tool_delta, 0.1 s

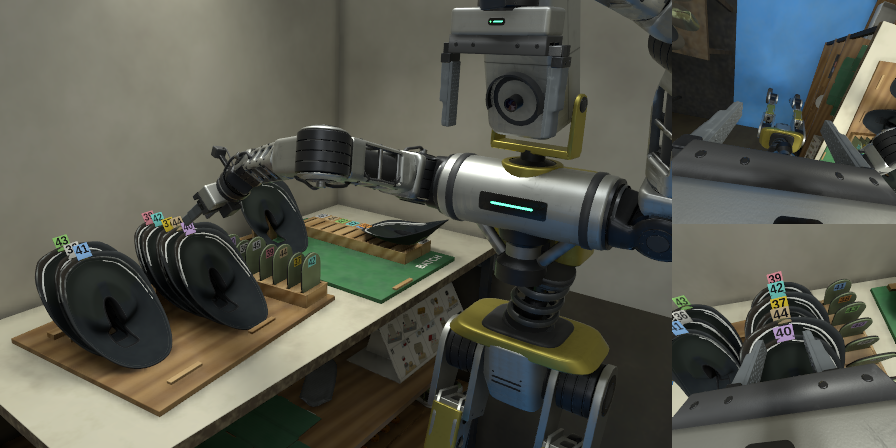R -301 394 1240, -66 62 42, 54 0 84, 52. L 184 97 672, 0 100 0, -78 0 63, 110. Base. Camera 628, 0 31 95, 100 -1 0

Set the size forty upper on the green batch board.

R500499510500501500500 L500500500 B500500500
